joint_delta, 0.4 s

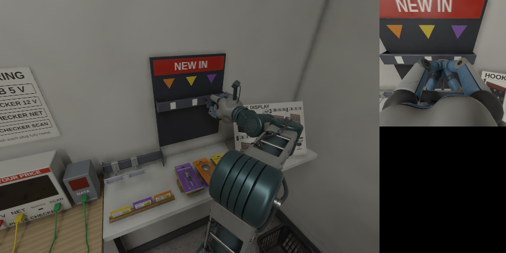R joints -36 77 0 101 -65 -1 124, 691 68 350, 91 40 -7, 24 -67 -70, 0, tips 0 -8 158, 9 0 157, 0 10 158, -10 0 157. Torso joints 461. Base. Camera 30 164 608, 87 1 -50, 1 -100 0

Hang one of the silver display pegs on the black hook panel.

R586410566331502539593500t500511494i484500491m500482489r516500491 B500500500
